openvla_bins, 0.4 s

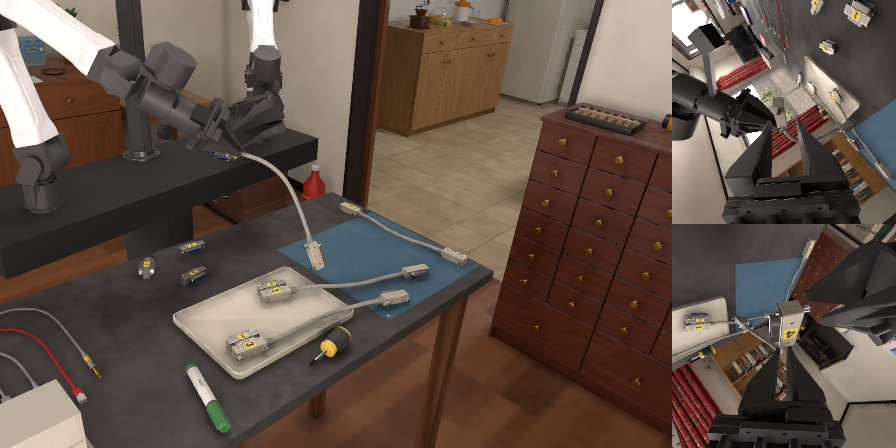R -191 -140 1071, 81 42 40, 34 -91 25, 9. L -212 -167 1134, -9 71 -70, 32 69 65, 34. Camera 617, 8 -88 -46

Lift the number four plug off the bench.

128 128 128 128 128 128 0 129 126 124 125 128 127 115
